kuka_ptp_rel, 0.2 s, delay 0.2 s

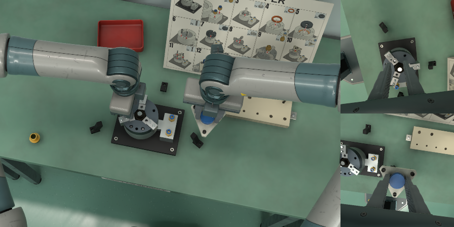R joints 119 27 -116 118 -71 69 86, 505 -97 202, 0 1 -100, -7 -100 -1, 37. L joints 104 31 -104 117 97 -79 -10, 515 105 154, 0 0 -100, 100 -7 0, 29. Torso joints 679. Base. Camera 119 -40 1328, 32 3 -95, 13 -99 1

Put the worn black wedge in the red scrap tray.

R: PTP_REL {A1 0.10, A2 0.34, A3 -0.17, A4 0.13, A5 -0.03, A6 -0.03, A7 -0.24}
R: GRIP(0.5)
L: PTP_REL {A1 -0.16, A2 -0.28, A3 -0.23, A4 -0.27, A5 -0.19, A6 0.21, A7 0.02}
